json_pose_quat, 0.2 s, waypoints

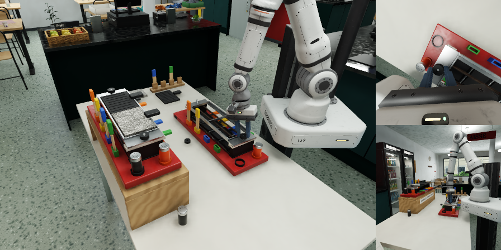R 118 -255 125, 15 16 -97, -42 -88 -21, 28. Base. Camera 937 -472 719, -83 -1 -56, -1 100 0
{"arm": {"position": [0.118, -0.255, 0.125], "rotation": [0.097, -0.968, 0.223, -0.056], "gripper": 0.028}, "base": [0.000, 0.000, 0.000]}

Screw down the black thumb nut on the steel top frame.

{"arm": {"position": [0.120, -0.258, 0.125], "rotation": [0.106, -0.935, 0.336, -0.046], "gripper": 0.000}}
